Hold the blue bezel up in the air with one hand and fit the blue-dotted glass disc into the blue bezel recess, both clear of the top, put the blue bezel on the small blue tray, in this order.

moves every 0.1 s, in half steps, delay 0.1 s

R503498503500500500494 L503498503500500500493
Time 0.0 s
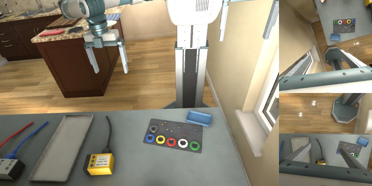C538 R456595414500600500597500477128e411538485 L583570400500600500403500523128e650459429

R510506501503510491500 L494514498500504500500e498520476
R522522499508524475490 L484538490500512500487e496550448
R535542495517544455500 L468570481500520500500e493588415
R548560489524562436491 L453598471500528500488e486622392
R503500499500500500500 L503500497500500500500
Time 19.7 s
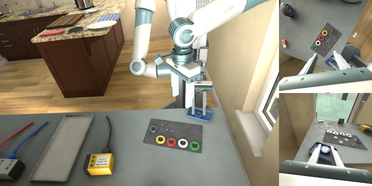C538 R550659398479542412403500523039e482628477 L526615378500600500457500590070e604519396

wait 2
R501500503500500500510
R501496503500500500507
R501480503
R503456510500500500516
R508422532
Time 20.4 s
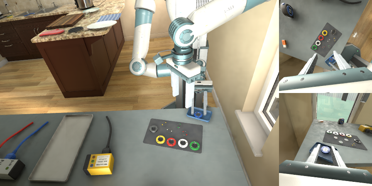C538 R551657398479542412403500523046e482627477 L526615378500600500457500590070e604519396

R514398558500500500524
R516400566e521516520
R512418557e526524534
R506448538e523524533
hold
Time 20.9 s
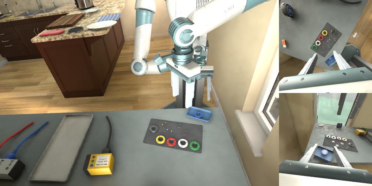C538 R553641408480543412403500523070e485630480 L526615378500600500457500590070e604519396

hold
hold
hold
hold
hold
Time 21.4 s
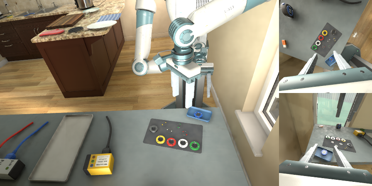C538 R553639409479542412403500523070e486631481 L526615378500600500457500590070e604519396

R501498503
hold
hold
hold
hold
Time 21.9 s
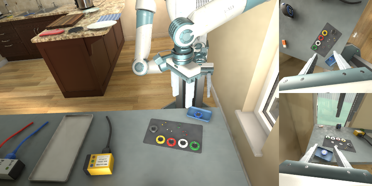C538 R553639409479542412403500523070e486631481 L526615378500600500457500590070e604519396

done
